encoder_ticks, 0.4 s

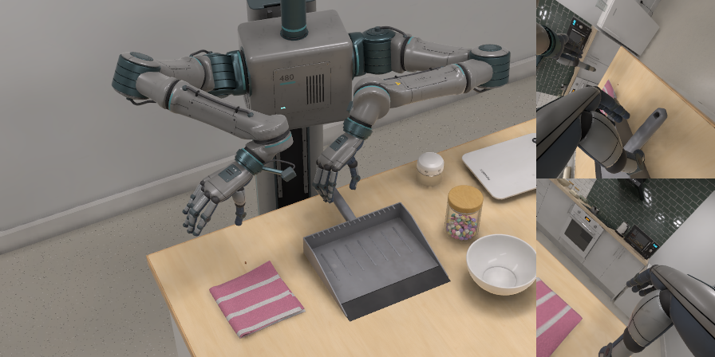R joints 137 44 54 111 19 135 -115, 543 -275 139, 18 -30 -94, 40 -85 35, 93, tips 15 -10 122, 21 103 119, 4 105 123, -13 105 119, -28 102 98. L joints 104 51 95 126 -70 -71 15, 444 9 85, 30 8 -95, -22 97 1, 55, tips 15 -12 122, 21 -80 123, 4 -83 123, -12 -81 120, -27 -85 105. Torso joints 718. Camera 1851 -353 1466, -73 11 -68, 19 98 -5
3611,2543,2666,3308,2265,3582,742,93,15,-10,122,21,103,119,4,105,123,-13,105,119,-28,102,98,3226,2634,3127,3477,1253,1243,2221,55,15,-12,122,21,-80,123,4,-83,123,-12,-81,120,-27,-85,105,718

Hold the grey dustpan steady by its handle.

3611,2543,2666,3308,2265,3582,742,93,15,-10,122,21,103,119,4,105,123,-13,105,119,-28,101,98,3200,2649,3093,3506,1183,1282,2231,47,15,-15,122,21,-77,123,4,-77,123,-12,-78,120,-27,-80,107,718
